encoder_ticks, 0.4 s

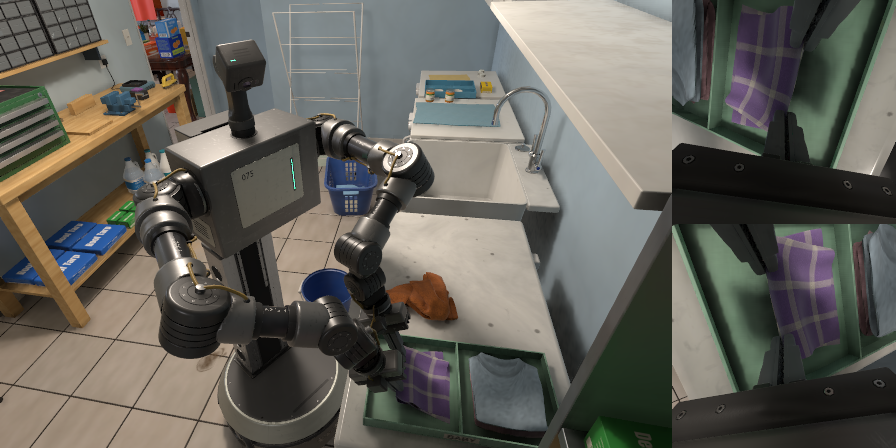R joints 93 23 -114 89 -39 -1 31, 622 -84 898, 26 41 -88, 76 48 44, 3. L joints 98 -8 -119 89 -67 -19 127, 574 -7 898, 48 6 -88, -76 -48 -45, 2. Torso joints 744. Base. Camera 902 -519 1713, -58 57 -58, 72 69 -4
3106,2310,753,3059,1605,2035,2404,3,3165,1952,692,3057,1285,1830,3497,2,744,0,0,2048

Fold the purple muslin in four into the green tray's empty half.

3099,2322,747,3082,1594,2030,2410,4,3150,1942,695,3061,1290,1834,3512,0,744,0,0,2048
